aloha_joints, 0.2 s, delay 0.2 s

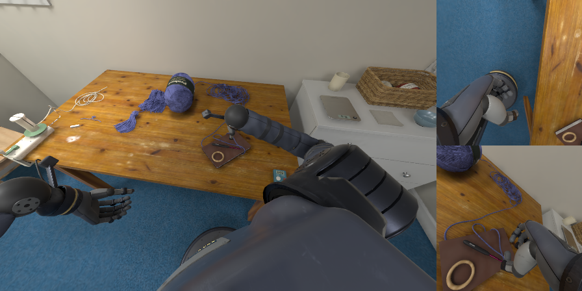R joints 12 51 -18 131 18 -110 79, 429 -350 124, 0 0 -100, 66 -75 0, 12, tips 17 28 107, 18 66 108, 7 43 74, -10 40 66, -22 39 59. L joints 69 56 -80 124 84 -74 151, 405 110 143, -7 -81 -58, -6 -57 82, 34, tips 15 -22 125, 21 -71 126, 4 -72 126, -12 -72 122, -27 -74 109. Torso joints 667. Head -35 53. Camera 110 -43 619, 49 -35 -80, -58 -81 0
[1.198, 0.976, -1.403, 2.161, 1.467, -1.292, 2.627, 0.36, 0.015, -0.022, 0.125, 0.021, -0.071, 0.126, 0.004, -0.072, 0.126, -0.012, -0.072, 0.122, -0.027, -0.074, 0.109, 0.213, 0.884, -0.322, 2.289, 0.317, -1.927, 1.387, 0.12, 0.017, 0.028, 0.107, 0.018, 0.066, 0.108, 0.007, 0.043, 0.074, -0.010, 0.040, 0.066, -0.022, 0.039, 0.059, 0.667, -0.619, 0.929]

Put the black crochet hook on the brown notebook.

[1.200, 0.977, -1.402, 2.161, 1.468, -1.293, 2.628, 0.36, 0.015, -0.022, 0.125, 0.020, -0.071, 0.126, 0.004, -0.072, 0.125, -0.012, -0.072, 0.122, -0.027, -0.074, 0.109, 0.084, 1.130, -0.114, 2.392, 0.572, -1.875, 1.459, 0.12, 0.017, 0.027, 0.107, 0.017, 0.066, 0.108, 0.007, 0.043, 0.074, -0.010, 0.040, 0.066, -0.022, 0.039, 0.059, 0.666, -0.618, 0.928]
